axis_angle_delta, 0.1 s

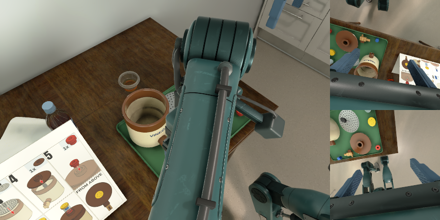R 439 -196 376, 0 0 -100, 0 -100 0, 110. L 365 199 336, 0 0 -100, 0 100 0, 110. Base. Camera 265 364 707, 42 -38 -82, -69 -72 -2

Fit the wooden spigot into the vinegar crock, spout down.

right position: 0.0 0.0 0.0; rotation: -0.51 0.86 0.07 0.1
left position: 0.0 0.0 0.0; rotation: -0.42 0.91 0.05 0.1
base: 4.9 2.6 -1.2
